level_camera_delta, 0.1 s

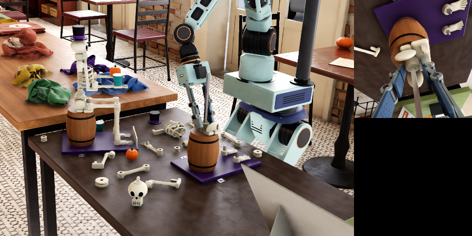R 113 566 1473, 27 88 -38, 81 0 58, 36. Base. Camera 741, 2 36 93, 100 -4 0

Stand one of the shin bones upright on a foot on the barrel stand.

R488481514500501500497 B500500500
